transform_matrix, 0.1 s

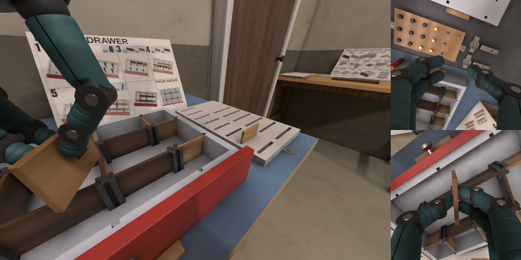R 319 9 126, 1 3 -100, 33 94 3, 0, tips 0 -9 144, 12 8 146, -12 8 146. L 393 366 234, 0 -1 -100, 91 41 0, 31, tips 0 25 145, 12 -23 147, -12 -23 147. Base. Head -30 30. Camera 186 -46 190, 75 -44 -50, -50 -86 0
right matrix: -0.945 0.328 0.011 0.319 0.328 0.944 0.026 0.009 -0.002 0.028 -1.000 0.126; gripper: 0.000; thumb: 0.000 -0.009 0.144; index: 0.012 0.008 0.146; middle: -0.012 0.008 0.146
left matrix: -0.407 0.913 -0.001 0.393 0.913 0.407 -0.005 0.366 -0.005 -0.003 -1.000 0.234; gripper: 0.031; thumb: 0.000 0.025 0.145; index: 0.012 -0.023 0.147; middle: -0.012 -0.023 0.147
base: 0.000 0.000 0.000
head: -0.528 0.523

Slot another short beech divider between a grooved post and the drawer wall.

right matrix: -0.985 0.171 0.008 0.306 0.171 0.984 0.041 0.059 -0.001 0.041 -0.999 0.122; thumb: 0.000 0.011 0.133; index: 0.012 -0.010 0.138; middle: -0.012 -0.009 0.138
left matrix: -0.407 0.913 0.000 0.393 0.913 0.407 -0.006 0.366 -0.006 -0.002 -1.000 0.234; index: 0.012 -0.024 0.147; middle: -0.012 -0.024 0.147
head: -0.526 0.524
